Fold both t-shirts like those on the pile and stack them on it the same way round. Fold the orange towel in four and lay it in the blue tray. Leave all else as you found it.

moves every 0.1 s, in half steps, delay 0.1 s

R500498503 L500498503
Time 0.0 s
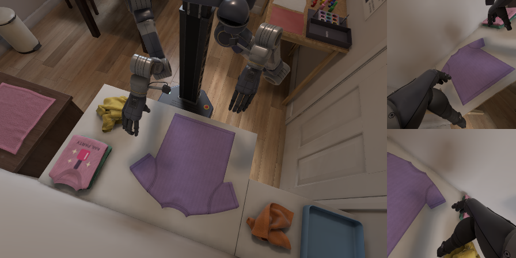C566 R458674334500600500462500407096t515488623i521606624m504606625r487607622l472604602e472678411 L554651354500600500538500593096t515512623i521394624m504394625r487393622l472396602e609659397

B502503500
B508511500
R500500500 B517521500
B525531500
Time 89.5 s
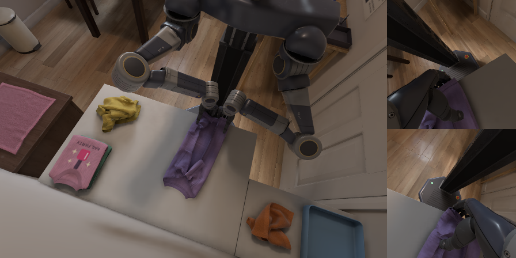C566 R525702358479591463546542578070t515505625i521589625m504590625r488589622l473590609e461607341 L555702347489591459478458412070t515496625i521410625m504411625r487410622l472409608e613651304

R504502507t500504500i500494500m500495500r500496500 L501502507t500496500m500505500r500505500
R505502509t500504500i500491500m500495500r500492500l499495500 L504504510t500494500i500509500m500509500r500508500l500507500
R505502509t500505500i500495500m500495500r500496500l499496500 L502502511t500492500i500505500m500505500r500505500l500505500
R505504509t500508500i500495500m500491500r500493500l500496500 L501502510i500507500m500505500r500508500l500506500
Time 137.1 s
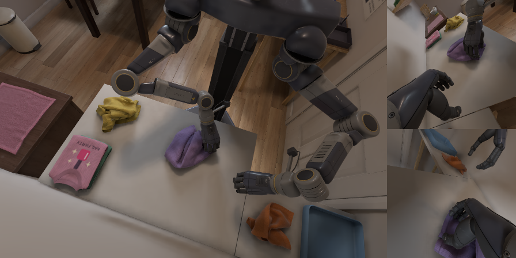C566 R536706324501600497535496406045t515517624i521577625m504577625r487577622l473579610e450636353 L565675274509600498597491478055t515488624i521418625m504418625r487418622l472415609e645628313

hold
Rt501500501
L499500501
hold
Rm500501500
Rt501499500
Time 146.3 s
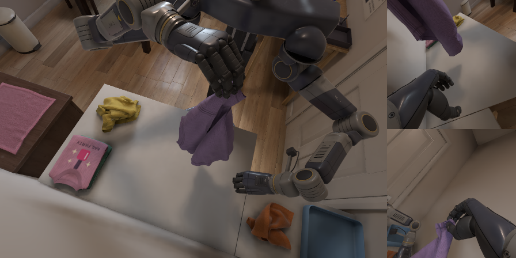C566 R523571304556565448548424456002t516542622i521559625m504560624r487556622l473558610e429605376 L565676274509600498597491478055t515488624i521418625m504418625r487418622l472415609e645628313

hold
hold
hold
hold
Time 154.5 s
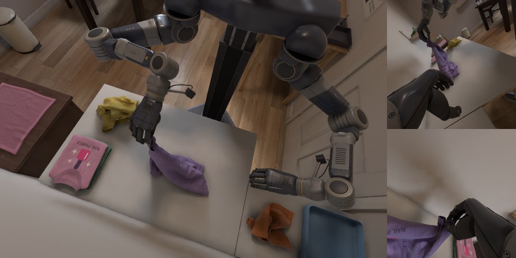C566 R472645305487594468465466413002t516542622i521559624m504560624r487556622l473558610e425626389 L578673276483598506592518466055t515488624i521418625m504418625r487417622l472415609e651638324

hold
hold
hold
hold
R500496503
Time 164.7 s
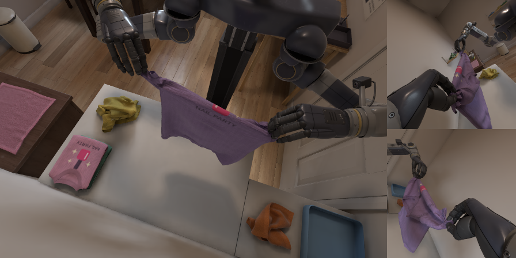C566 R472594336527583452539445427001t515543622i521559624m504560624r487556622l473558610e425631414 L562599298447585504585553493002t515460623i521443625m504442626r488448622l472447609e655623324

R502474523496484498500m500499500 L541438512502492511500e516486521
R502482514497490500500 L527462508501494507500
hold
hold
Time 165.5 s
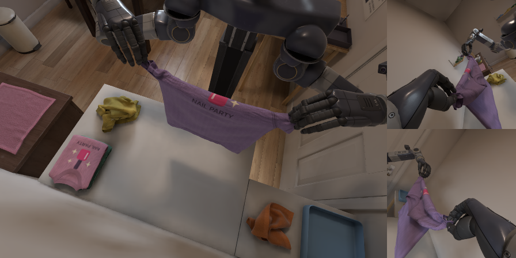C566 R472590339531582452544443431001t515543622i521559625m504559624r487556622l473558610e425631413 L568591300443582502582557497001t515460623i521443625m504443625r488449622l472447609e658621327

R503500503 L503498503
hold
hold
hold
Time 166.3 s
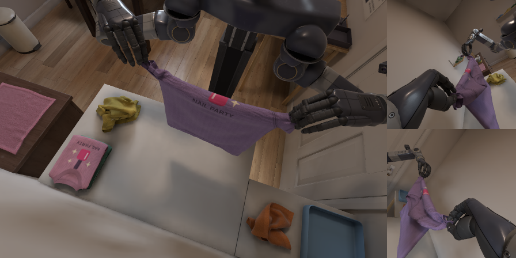C566 R472590339531582452544443431001t515543622i521559625m504558624r488555622l473558610e425631413 L568591300443582502582557497001t515460623i521443625m504443625r488449622l472447609e658621327

hold
hold
hold
hold
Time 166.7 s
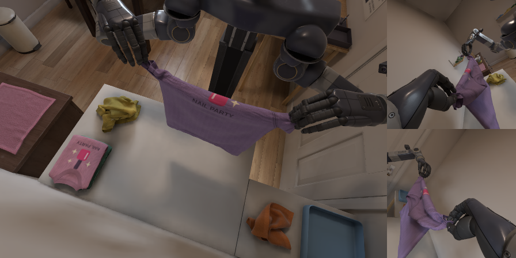C566 R472590339531582452544443431001t515543622i521559625m504558624r488555622l473558610e425631413 L568591300443582502582557497001t515460623i521443625m504443625r488449622l472447609e658621327

hold
hold
hold
R501502507 L503500506
R509512527501496501500 L514510528499504499500
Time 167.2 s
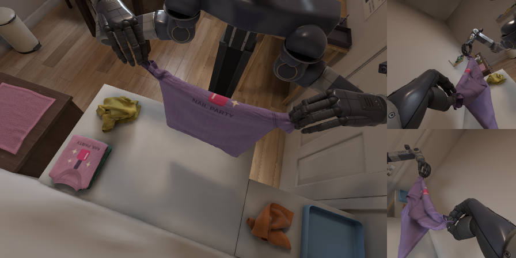C566 R473591339531582452544443431001t515543622i521559625m504558624r488555622l473558610e425631413 L568591300443582502582557497001t515460623i521443625m504443625r488449622l472447609e658621327

R519524548504490504500 L525522551499506496500
R524532559505488506500 L528528561499506493500e517524533
R524536559507488505500 L528532561499508493500e515524535
R522538553507488505500 L527536556499508493500e511530533
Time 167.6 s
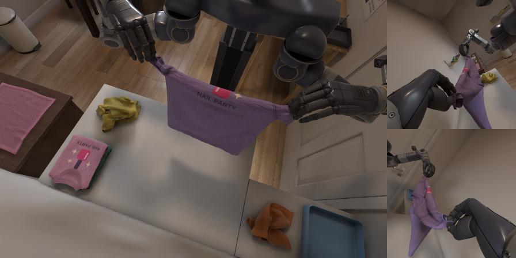C566 R477598351532585457552447433001t515543622i521559625m504558624r488555622l473558610e427637417 L574597312447584504584554492001t515460623i521443625m504443625r488449622l472447609e661627334

R520542552507488505500 L527536554499508493500e500538521
R519546550507488505500 L526540552500508492500e494548514
R519546548507486505500 L523544552500508492500
R519548545507486507500e522536518 L523546549499508490500
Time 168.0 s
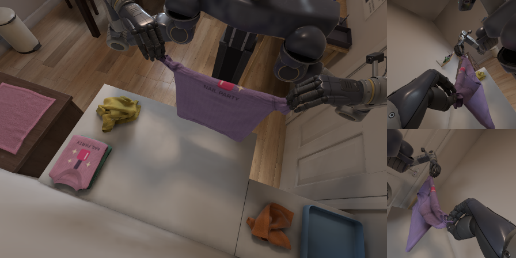C566 R481607361532588464560452436001t515543622i520559625m504558624r488555622l473558610e430645421 L579606323452587507586549487001t515460623i521443625m504443625r488449622l472447609e661637339

R519550545507488507500e523536519 L522548548498508491500
R518552543508488506500e525540515 L521552546498510491500
R515556538510490508500e528540513 L518554543499508490500
R516558532511496509500i500495499 L515556538499504487500
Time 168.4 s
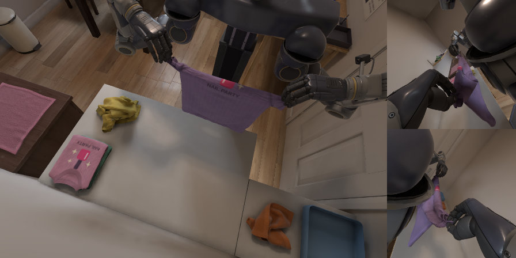C566 R485619370530591472567459438001t515543622i520559625m504558624r488555622l473558610e436654425 L584618333458591508589543481001t515460623i521443625m504443625r488449622l472447609e660646347

R514560530509498510500 L513560535498502486500
R514562530509500510500 L511562533498502486500
R514562528509500510500m500499500l500499500 L510562532496500487500e483540540
R512562525509500510500t501505499 L509562527495500486500e481540542
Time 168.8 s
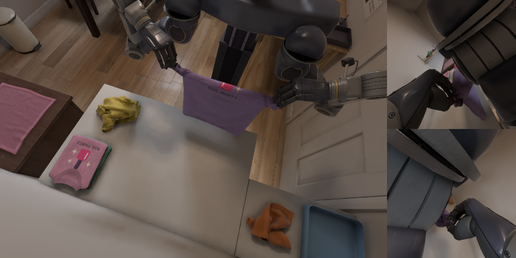C566 R488633377523595479570469436001t515543622i521559625m504558624r488555622l473558610e445664427 L586632340468594507592533480001t515460623i521443625m504443625r488449622l472447609e656656355

R510564523511500512500e550542514 L509564524496500484500e476542539
R509564516512500513500r500499500e548528532 L507566523498500483500e470544535
R506558503512500513500t501506498i500494498m500498499l500499500e538512541 L505564517497500481500e476534536
R491540476508500509500r500499500e513504515 L493548490496500487500e485516508
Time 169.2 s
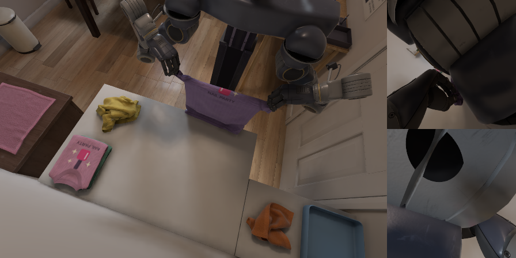C566 R489647380514598487573481434000t515543623i521559625m504558624r488555622l473557610e455671433 L588646344480598505596521479001t515460623i521443625m504443625r488449622l472447609e650665363

R478522449e489498483 L482530460497500494500e494504476
R472512436m500499500e472486485 L474516439e506488459
R472508434e466476490 L472510434499500499500e508482452
R472508436e463470496 L473508435e502484446
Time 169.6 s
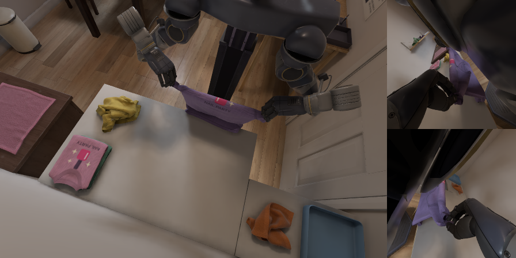C566 R484651367513599489573483434000t515543623i521559625m504557624r488554622l473556610e451668430 L583651333483598504596517479001t515460623i521443625m504443625r488449622l472447609e650664356

R473508438e465472489 L472510436e497488449
R473514438r500499500e474484478 L473514438e499486457
R473520438499500501500 L474518439e499484463
R474526442 L476524441499500499500e493492466
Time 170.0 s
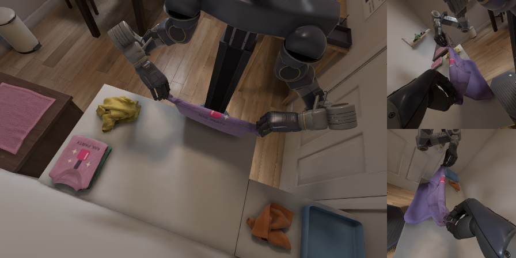C566 R478655353513599489573483434000t515543623i521559625m504557624r488554622l473556610e445664426 L577655319483599504596517479001t515460623i521443625m504443625r488449622l472447609e650661346

R477532445500502503500 L477530442e487498468
R478536447 L477534445e486504472
R478538449 L478538447497498500500
R478538449501500501500 L477540448497498497500
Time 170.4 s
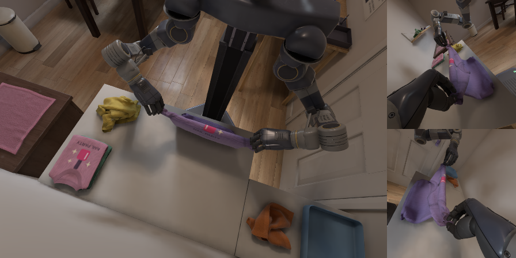C566 R473663341512599490573485433000t515543623i521559625m504557624r488553622l473556610e444666420 L572662306484599504596516479001t515460623i521443625m504443625r488449622l472447609e647661340

R478540449 L478540449
R480542451 L478542449
R480542451500500503500 L480542451499500499500
R480542451 L480544451497500497500e484496474
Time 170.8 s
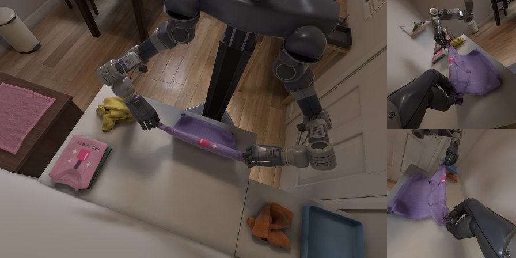C566 R468672330511599491573486433000t515543623i521559625m504557624r488553622l473556610e444666414 L568672294486599504597514479001t515460623i521443625m504443625r488449622l472447609e642662334

R478542452500500503500 L480544451497500497500e484494474
R479544454501500504500 L478544452497500497500e480496472
R481544452501500504500 L478544452497500497500e479498471
R482546454503500503500 L479546454499500496500e477498472
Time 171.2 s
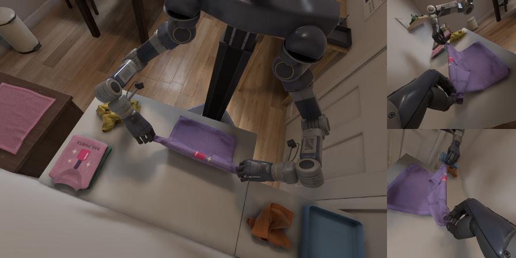C566 R464682319508599493574489433000t515543623i521559625m504557624r488553622l473556610e443666407 L563682283489599503597512478001t515460623i521443625m504443625r488449622l472447609e638661328

R481546455503502503500 L479546454499498496500e476496471
R481546455501502504500 L479546454497498497500
R481546455501500504500 L482546454496500496500
R479544454501500504500 L481546452497500494500
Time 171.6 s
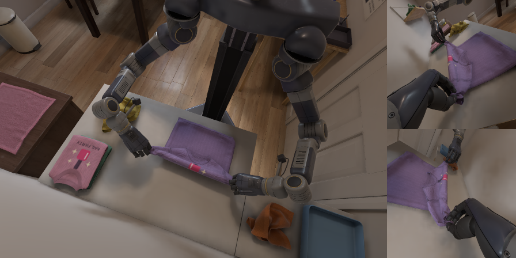C566 R460693308506600495574492433000t515543623i521559625m504557624r488553622l473556610e442665399 L559693272492600502597508479001t515460623i521443625m504443625r488449622l472447609e633660321

R480544451503500506500 L478546452499500496500
R480544451503500506500 L478544452497500494500
R482540457503500503500 L481540455
R490522474 L489524473497500497500
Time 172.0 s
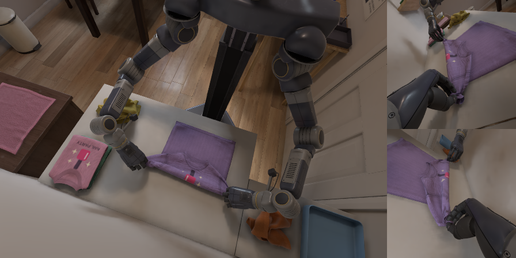C566 R455703298503600498574496433000t515543623i521559625m504557624r488553622l473556610e442662389 L554703262496600501598504479001t515460623i521443625m504443625r488449622l472447609e625659314

R498506491500500503500
hold
hold
hold
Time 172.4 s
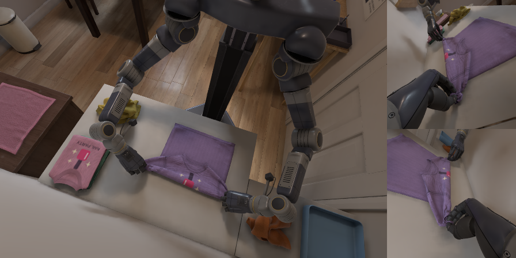C566 R455704296502600498574497433000t515543623i521559625m504557624r488553622l473556610e442662388 L554704260497600501598504478001t515460623i521443625m504443625r488449622l472447609e624658313

hold
Li500506498
Lt501495499i500504499m500501500r500498500l500498500
Lt500502500i500499500m500498500r500493500l500494500
Lt500507501i500496500m500496500r500492500l500490500
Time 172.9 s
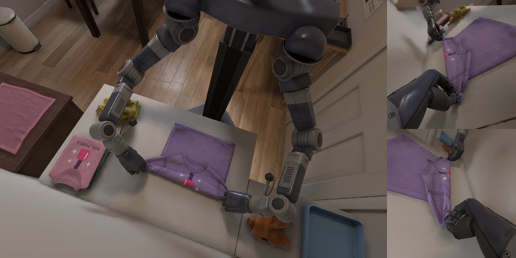C566 R455704296502600498574497433000t515543623i521559625m504557624r488553622l473556610e442662388 L554704260497600501598504478002t515460623i521443625m504443625r488447622l473445609e624658313

R500498503 Lt500508501i500495500m500496500r500492500
hold
Lt500504500i500497500m500497500r500496500l500497500
Lt500506500i500495500m500495500r500494500l500495500
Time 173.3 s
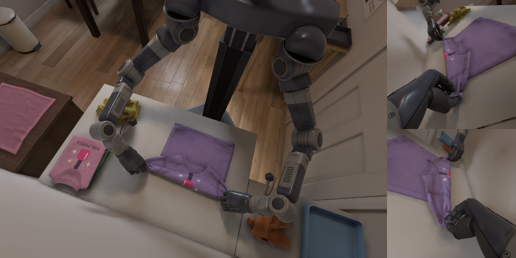C566 R455704296502600498574497433000t515543623i521559625m504557624r488553622l473556610e442662388 L554704260497600501598504479014t515468624i521438625m504439625r488438622l472436609e624658313

Ll500495500
Lt500503500r500497500
Lt500503500i500497500m500497500r500497500l500497500
Lt500505500i500495500m500494500r500495500l500495500
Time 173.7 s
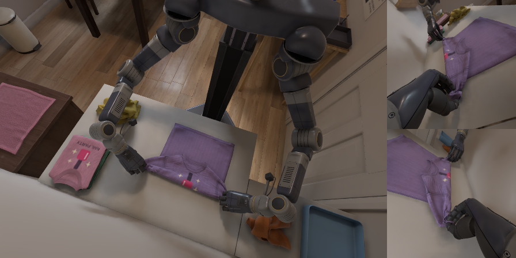C566 R455704297502600498574497433000t515543623i521559625m504557624r488553622l473556610e442662388 L554704260497600501598504479024t515473624i521434625m504434625r488433622l473431609e624658313

Lm500495500
hold
L501496501t500503500i500497500m500498500r500497500l500497500
L507470499499508499500t500504500i500497500m500497500r500497500l500496500e502478485
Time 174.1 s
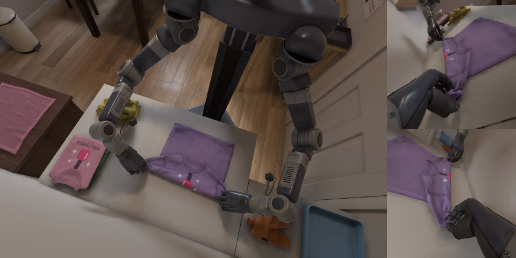C566 R455704296502600498574497433000t515543623i521559625m504557624r488553622l473556610e442662388 L554704260497600501598504478033t515477624i521429625m504429625r488428622l473427609e624658313

L514442498499518496500i500497500e503460473
L516442499497524494500t500504500i500496500m500496500r500496500l500496500e497458470
L508460503497528494500r500497500
L502476509495530494500t500503500i500497500m500497500r500497500
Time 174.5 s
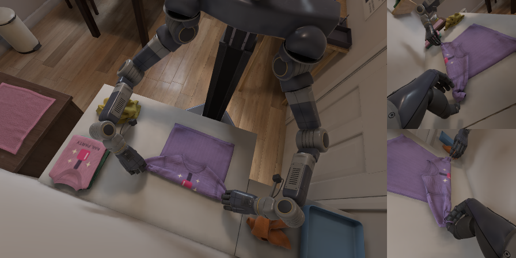C566 R455704297502600498574497433000t515543623i521559625m504557624r488553622l473556610e442662388 L556694260500600499594500465042t515482624i521424625m504424625r488424622l473421610e624651308

L501486513495532494500t500503500i500498500m500498500r500498500l500498500
L501492518495532494500m500498500
L500492521493532495500t500502500i500498500m500498500r500498500l500498500
L497492524493532495500
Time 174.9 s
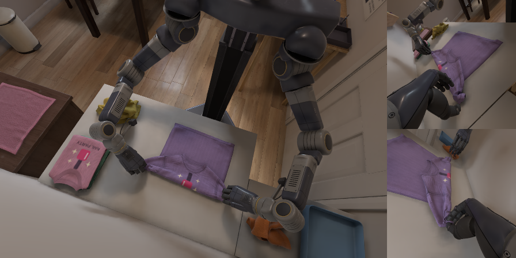C566 R455704296502600498574497433000t515543623i521559625m504557624r488553622l473556610e442662388 L556691262503600495583494444048t515485624i521422625m504422625r487421622l472419610e622648306

L496494525493530495500t500502500i500498500m500498500r500498500l500498500
L496496528495530494500
L497494530495532494500t501502500i500498500m500498500r500498500l500498500e495486491
L496494528493532495500e495488491
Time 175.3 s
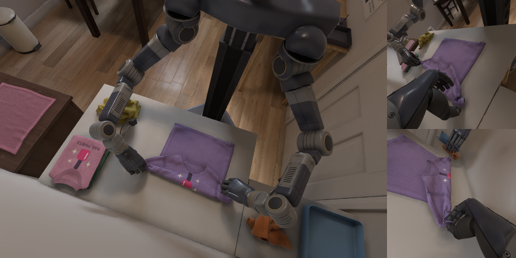C566 R455704297502600498574497433000t515543623i521559625m504557624r488553622l473556610e442662388 L556690268505599489567488426052t514487624i521420625m504419625r487419622l472417610e621646304

L494496529493532495500t500502500i500498500r500498500l500499500e493492493
L493498531495532494500i500499500m500499500e490492492
L493496528495532494500t500502500i500499500m500498500r500498500l500499500
L493496528493530495500i500499500r500499500
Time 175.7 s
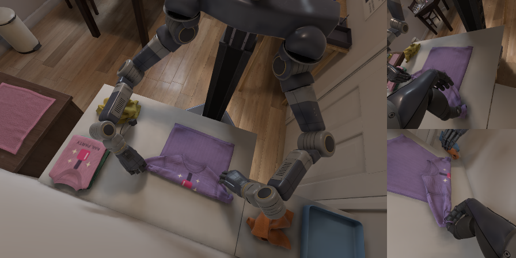C566 R455704297502600498574497433000t515543623i521559625m504557624r488553622l473556610e442662388 L554690273506598483546482413055t515488624i521418625m504418625r487417622l472416610e619644303

L492498527493530495500t500502500i500498500r500498500l500498500
L492500524495532494500t500501500r500499500
L491498519493532495500t500502500i500498500m500498500r500498500
L489498518494532497500t500501500r500499500l500499500e488478487
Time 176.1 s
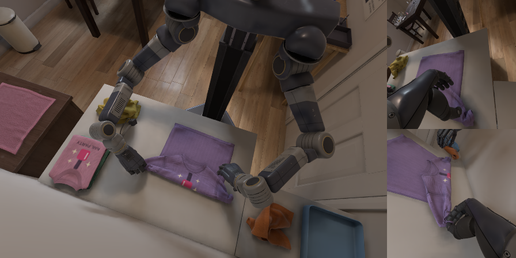C566 R455704297502600498574497433000t515543623i521559625m504557624r488553622l473556610e442662388 L552689278504597477523476406059t515490624i521416625m504417625r487416622l472413610e617643301

L488500516493530498500t500502500r500499500e491466484
L487504515492530500500t500501500i500499500r500499500e488474487
L485508516493532501500t500502500i500498500m500499500r500498500l500499500
L482512516493532501500t500501500i500499500
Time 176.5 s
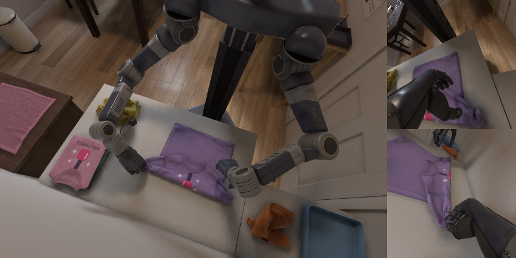C566 R455704297502600498574497433000t515543623i521559625m504557624r488553622l473556610e442662388 L549690281499596471501471404062t515492624i521415625m504415625r487414622l472412610e615638299

L482516516493532501500t500501500i500499500m500498500l500499500
L485520513492532500500t500501500
L488524511493530501500i500499500r500499500l500499500
L493538507493524501500t500501500
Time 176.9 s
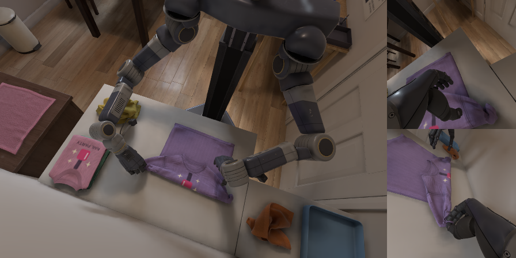C566 R455704297502600498574497433000t515543623i521559625m504557624r488553622l473556610e442662388 L545694284491594466477465409064t515493624i521414625m504413625r487413622l472411609e612639298

L498548504496518501500
L501534504499510501500
hold
hold
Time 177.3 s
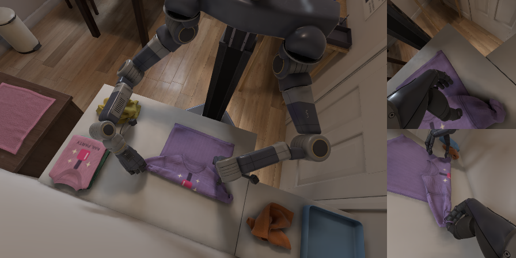C566 R455704296502600498574497433000t515543623i521559625m504557624r488553622l473556610e442662388 L544702284487593465468463413065t515493624i521413625m504413625r487412622l472411609e611642299

hold
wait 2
L501498499e499490496
Le499490496
hold
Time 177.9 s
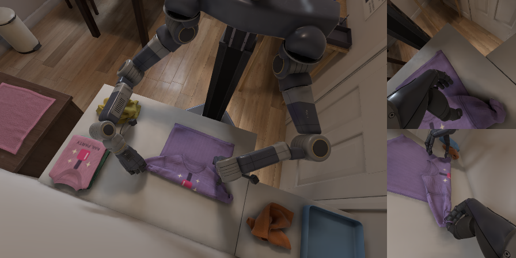C566 R455704297502600498574497433000t515543623i521559625m504557624r488553622l473556610e442662388 L544701284487593465468463413065t515493624i521413625m504413625r487412622l472411609e611641299

hold
L500504494
L498508489
L495506483
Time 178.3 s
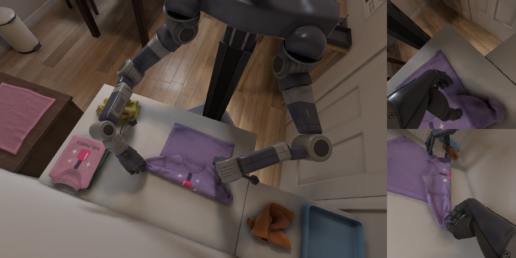C566 R455704297502600498574497433000t515543623i521559625m504557624r488553622l473556610e442662388 L544702283487593465468463413065t515493624i521413625m504413625r487412622l472411609e611641298

L491500478
L490498477
L488498478
L487498480
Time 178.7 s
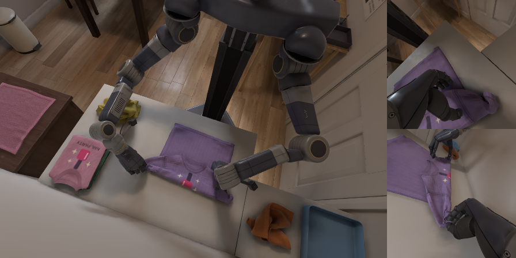C566 R455704297502600498574497433000t515543623i521559625m504557624r488553622l473556610e442662388 L542703278487593465468463413065t515493624i521413625m504413625r487412622l472411609e607640297

L487496480
L487496480
L489496483
L495496491
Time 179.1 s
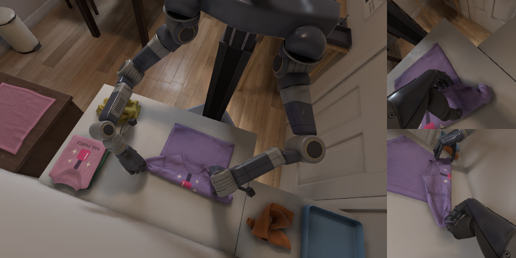C566 R455704297502600498574497433000t515543623i521559625m504557624r488553622l473556610e442662388 L539702273487593465468463413065t515493624i521413625m504413625r487412622l472411609e602639296

hold
hold
hold
hold
Rt501504499i499495499r500501500 L499504496512500495500t500499500i500501500m500501500r500501500
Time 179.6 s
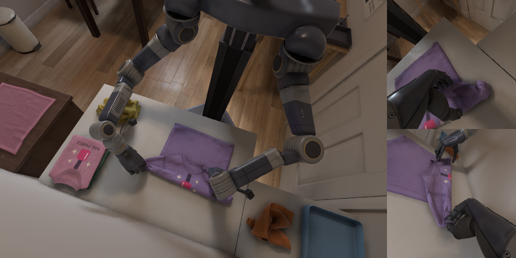C566 R455704297502600498574497433000t515543623i521559625m504557624r488553622l473556610e442662388 L538702272487593465468463413065t515493624i521413625m504413625r487412622l472411609e602639296

Rt500498500i500498499m500502500r500504500l499504500 L498508491523500490500m501500500r500504500l500502500
Rt500488501i500506500m500508501r500511500l499511500 L498510491530500489500t500495500i500503500m500501500r500506500l500505500
Rt500490501i500503500m500504501r500507500l500506499 L499510496529500490500t500497500i500503500m500503500r500503500l500500499
Rt500484501i500511500m500510500r500511500l500508500 L501506504520500492500t500495500i500505500m500505500r500503500l500498499
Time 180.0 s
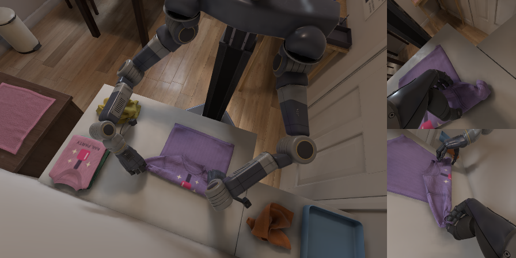C566 R454704296502600498574497433010t515536623i521561625m504562625r487561622l472563610e442662388 L538704271493598482466481408061t515491624i521415625m504414625r487417622l473418611e590638296

R501494501500498500500t500493501i500504500m500503500r500504500l500504500 L502502509512500495500t500496500i500505500m500505500r500505500l499501498
R497470506501488501500t500489500i500510500m500510500r500510500l500511500 L505500512t500496500i500505500m500505500l499504498
R490446509501474501500t500497500i500503500m500503500r500504500l500505500 L507500510t500496500i500505500m500505500r500505500l499505498
R490442509501468504500t500492500i500508500m500508500r500508500l500509500 L505500509t500496500i500505500m500505500r500505500
